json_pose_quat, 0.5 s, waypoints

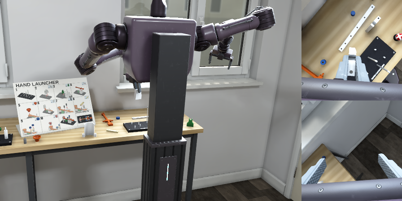R 376 -547 381, 51 -23 -83, -62 -77 -17, 110. L 481 -59 207, 19 -28 -94, -81 -59 1, 13. Base. Camera -1239 487 709, 90 -33 -30, -33 -94 5
{"right": {"position": [0.376, -0.547, 0.381], "rotation": [0.016, 0.893, -0.342, 0.291], "gripper": 0.110}, "left": {"position": [0.481, -0.059, 0.207], "rotation": [0.081, 0.878, -0.446, 0.152], "gripper": 0.013}, "base": [0.000, 0.000, 0.000]}

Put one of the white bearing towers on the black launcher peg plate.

{"right": {"position": [0.375, -0.548, 0.381]}, "left": {"position": [0.411, -0.121, 0.192], "rotation": [0.168, 0.691, -0.684, 0.163], "gripper": 0.000}}
